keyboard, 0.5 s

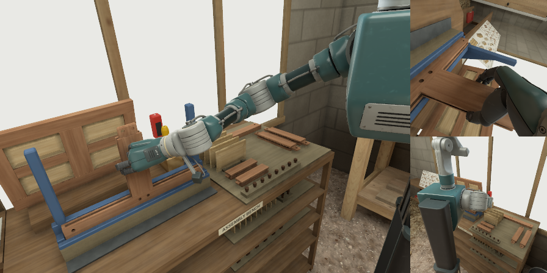R -233 354 600, -58 43 69, -77 0 -64, 62, tips 15 8 124, 24 86 126, 7 83 125, -10 43 56, -22 42 51. Base. Camera 567, -3 43 90, 100 8 0

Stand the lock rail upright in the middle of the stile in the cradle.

> d1 z22 thumb 0 -26 1 index 0 20 0 middle 1 20 1 ring 0 1 3 little 0 0 3
